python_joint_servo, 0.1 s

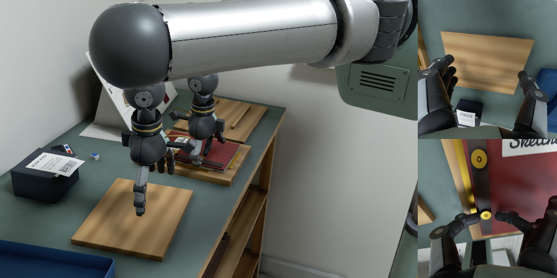R joints 96 -5 -129 89 -56 6 -97, 463 9 38, 1 -10 -100, 19 -98 9, 24, tips 0 -21 129, 23 102 129, 0 20 130, -23 98 134. L joints 92 64 -110 120 -66 -7 72, 429 280 111, 4 -13 -99, -31 94 -14, 118, tips 0 69 145, 23 -67 147, 0 -67 147, -23 -67 147. Torso joints 815. Base. Camera -74 935 654, 44 -77 -46, -86 -51 5
right.servo_j([1.668, -0.082, -2.254, 1.557, -0.976, 0.102, -1.696])
right.gripper.move(0.024)
right.move_thumb(0.000, -0.021, 0.129)
right.move_index(0.023, 0.102, 0.129)
right.move_middle(0.000, 0.020, 0.130)
right.move_ring(-0.023, 0.098, 0.134)
left.servo_j([1.602, 1.110, -1.927, 2.102, -1.148, -0.114, 1.264])
left.gripper.move(0.118)
left.move_thumb(0.000, 0.069, 0.145)
left.move_index(0.023, -0.067, 0.147)
left.move_middle(0.000, -0.067, 0.147)
left.move_ring(-0.023, -0.067, 0.147)
torso.move(0.815)
base.move(0.000, 0.000, 0.000)

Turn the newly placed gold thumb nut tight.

right.servo_j([1.682, -0.090, -2.271, 1.607, -0.955, 0.028, -2.141])
right.move_ring(-0.023, 0.102, 0.130)
left.servo_j([1.600, 1.110, -1.928, 2.101, -1.145, -0.116, 1.262])
left.move_index(0.023, -0.067, 0.146)
torso.move(0.816)
